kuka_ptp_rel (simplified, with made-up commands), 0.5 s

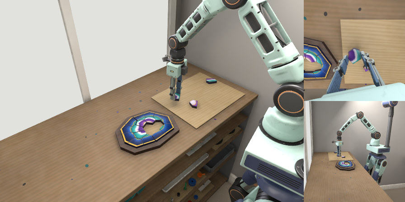R joints 11 40 -3 99 2 42 -18, 527 -113 80, -1 0 -100, 6 -100 0, 48. Torso joints 432. Base. Camera 41 708 754, 49 -63 -61, -79 -61 -1

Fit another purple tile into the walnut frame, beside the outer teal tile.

PTP_REL {A1 -17.88, A2 -3.00, A3 -3.70, A4 6.42, A5 3.44, A6 -3.22, A7 27.58}
GRIP(41.7)
